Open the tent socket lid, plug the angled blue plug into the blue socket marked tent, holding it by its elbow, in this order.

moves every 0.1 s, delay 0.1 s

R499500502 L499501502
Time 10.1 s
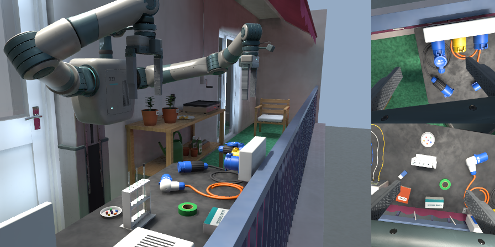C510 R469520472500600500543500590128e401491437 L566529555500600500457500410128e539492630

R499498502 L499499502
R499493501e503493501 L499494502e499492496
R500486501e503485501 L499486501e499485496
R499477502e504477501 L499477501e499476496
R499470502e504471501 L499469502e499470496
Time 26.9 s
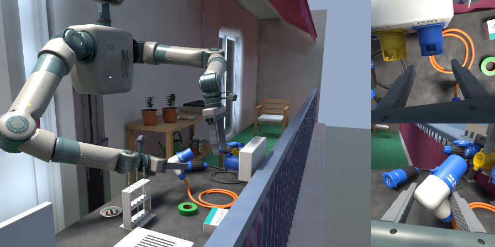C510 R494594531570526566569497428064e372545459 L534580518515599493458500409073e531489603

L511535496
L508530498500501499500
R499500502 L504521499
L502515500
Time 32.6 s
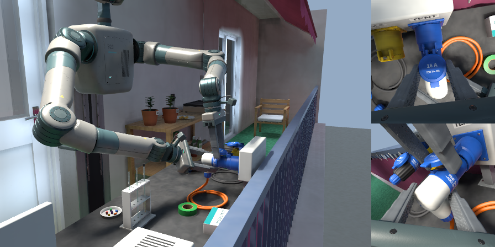C510 R527591526582533546521559422064e403539456 L532582518515599493456500410050e531489604

R508500498
hold
hold
R501500501
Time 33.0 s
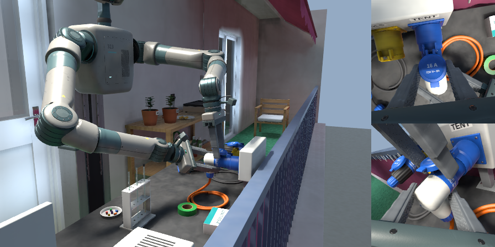C510 R530591525582533546521559422064e405539456 L532582518515599493456500410050e531489604

hold
hold
R503501501501499500500 L500500502500500499522
R505501500501497500500 L500501502
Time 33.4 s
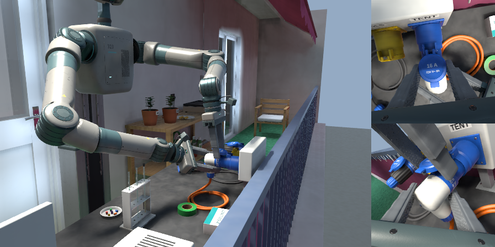C510 R530591525582533546521559422064e405538456 L532582518515599493456500410050e531489604

R508501499501495502500
R510501498501494503500 L499502501
R514501496501494503500 L500495500
R517501494 L501485501
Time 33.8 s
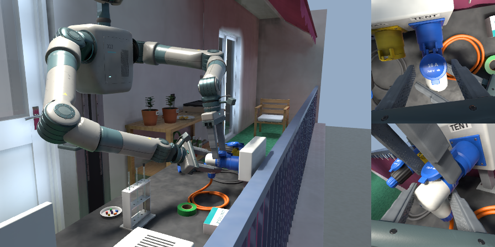C510 R531591525580534550523560423064e409535455 L532581518516598493456501410072e531489604

R521500492 L500469502e504477504
R523500491 L497455503e505468505
R527499489501502500500 L494446504e505462506
R530498486 L492444504e504462507
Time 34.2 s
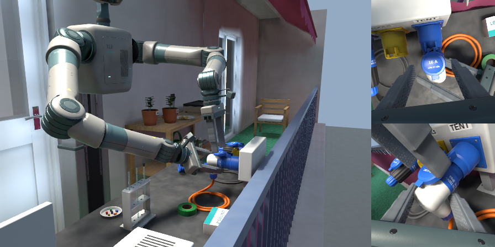C510 R532591525577535553525559423064e412533455 L531573519516598493456501410072e532484605

R531498486 L493451505e503464507
L494461505
R529498485501504499500 L497476504
hold
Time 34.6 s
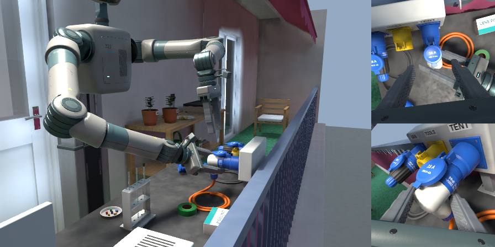C510 R533591525577535553526560424065e413534456 L527556520516598492456500410072e533473607

hold
hold
hold
hold
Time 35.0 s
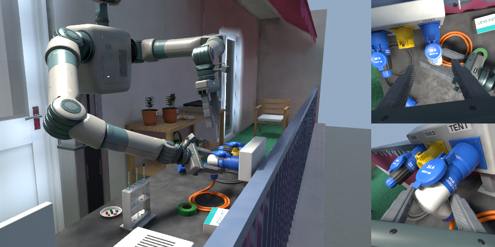C510 R533591525578534553526560424065e413535456 L527552521516598493456501410072e534471607

R527498485
L504504499
L506505498
L508506498
L508506498
hold
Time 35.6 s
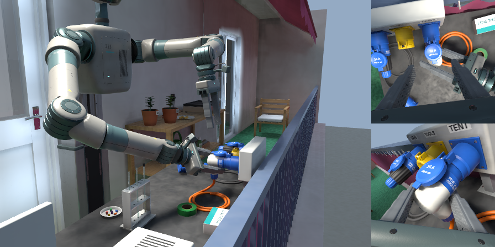C510 R533591525578534553526560424064e413535456 L527553521516598493456501410072e534471607

hold
hold
R527498485500502500500 L504504499
R528498485
hold
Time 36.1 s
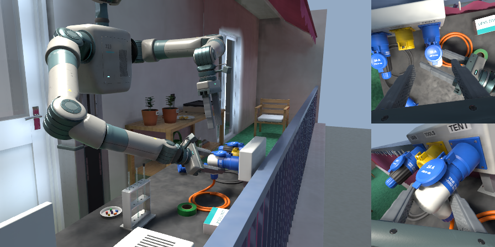C510 R533591525577534553526560424065e413535456 L528553520516598493456501410072e534472607

hold
hold
R527498484499502499500
hold
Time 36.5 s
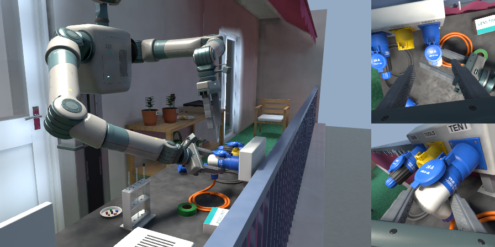C510 R534591524577534554526560424065e414534456 L528553520516598493456501410072e533472607

hold
R519498489
hold
R519498489 L502502500
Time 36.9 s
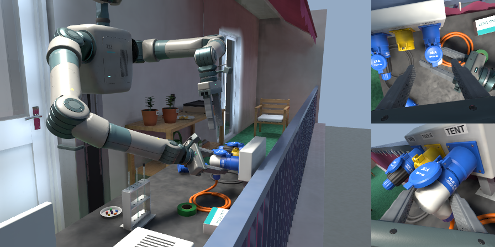C510 R536591523577534554526560424065e414534456 L528554520516598493456501410072e534472607

hold
hold
R521498488500502499500
R523498487 L502502501
hold
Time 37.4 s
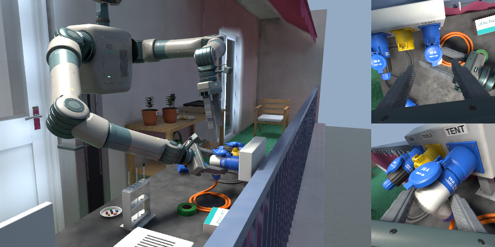C510 R536591523577534554526560424065e414534456 L528554520516598493456501410072e533472607

hold
R522498487500503499500
hold
hold
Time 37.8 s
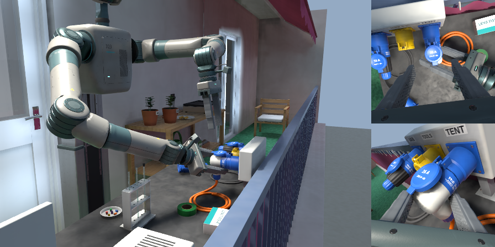C510 R536591523577534554527560424065e414534456 L528553520516598493456501410072e533472607

hold
R523498487
R522498488
R515499492500502499500
R507499498
R502499501500501500500
R497499503
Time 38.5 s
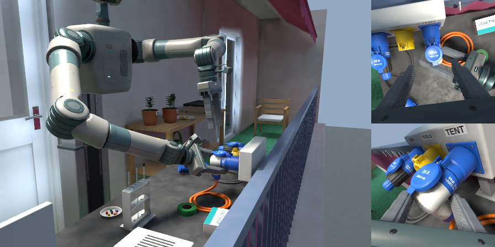C510 R536591523578534554526560424065e413535456 L529554520516598493456501410072e534472607

R496499504500500500500
L498499502
L497499503
L497499502
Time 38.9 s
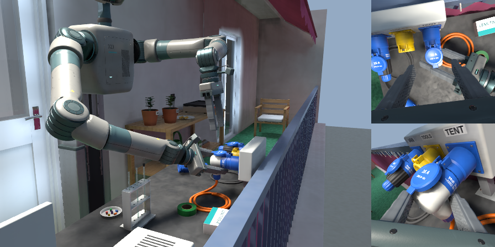C510 R536591523578534553526560424064e413535455 L530554520516599493456501410072e534471607

hold
hold
R498500503500500499514 L498500502
R499500502 L499500502
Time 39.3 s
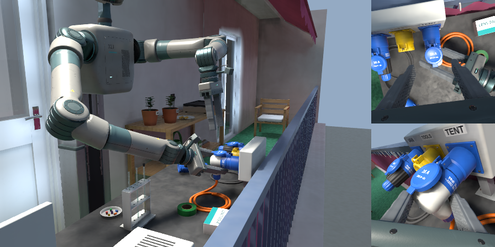C510 R536591523578534553526560424065e412534456 L529554520516599493456501410072e534471607

R502500500497501501500
R501501498494501503500
R494498494490501505500
R483494488488500506500
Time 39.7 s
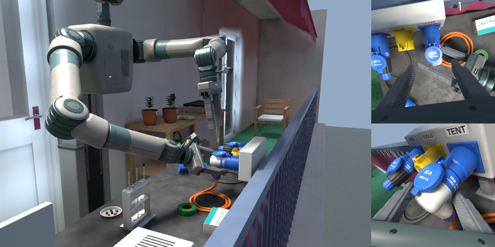C510 R536591524578535552525559423078e414533455 L529554520516599493456501410072e534471607

R472484481485500507500
R463476478484500508500e507421468
R462469480482500509500e510413472
R464465485481500510500e515411480
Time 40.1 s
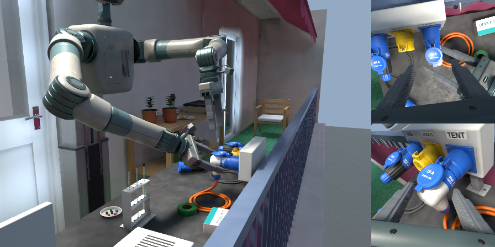C510 R528586518575549544520547414078e417509444 L529554520516599493456501410072e534471607

R468460494481499510500e521409488
R471456501483499509500
R474457507487499507500
R477462509
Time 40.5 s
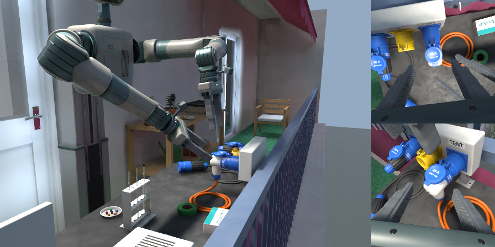C510 R518573515570563533517531406078e421483441 L529554520516599493456501410072e534472607

R484475509
R491487506
hold
hold
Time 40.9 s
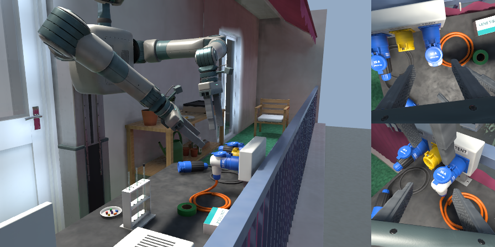C510 R513565517568567531516527405078e422476441 L529554520516599493456501410072e534472607

hold
R499500502
hold
hold
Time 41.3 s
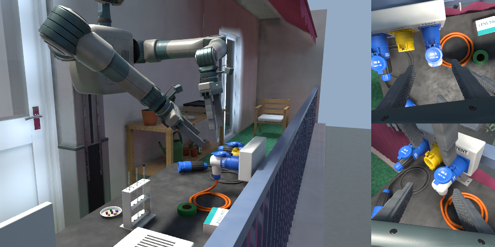C510 R513565517568567531517527405078e422475441 L529554520516599493456501410072e534472607

hold
hold
hold
hold
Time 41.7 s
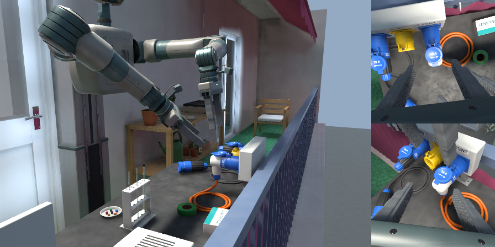C510 R513564517568567531517527405078e422475441 L529554520516599493456501410072e534472607

hold
hold
hold
hold
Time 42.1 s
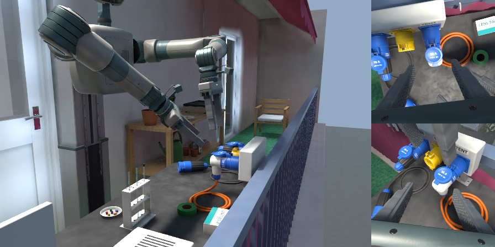C510 R513564517568567531517527405078e422475441 L529554520516599493456501410072e534472607

done
